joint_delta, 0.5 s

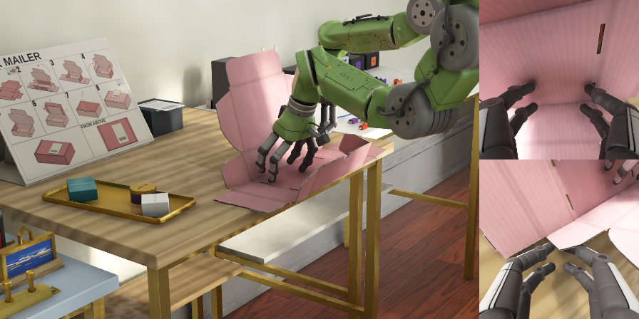R joints 9 33 29 18 57 -104 -46, 619 -176 809, -2 43 -90, 40 83 39, 12, tips 19 -14 147, 18 14 147, -18 14 147, -18 -14 147. L joints -19 -8 34 76 26 -97 -50, 535 59 803, 36 -5 -93, 15 99 0, 76, tips 18 47 146, 18 -45 144, -18 -43 146, -18 43 146. Torso joints 725. Base. Camera -415 1338 1316, 61 -73 -29, -77 -64 -3

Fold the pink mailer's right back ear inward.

R523312656567596417428500t500499500i500500500m500500500r500499500 L502503480490484534482498t500497501i500500502m500499500r500501500 T499
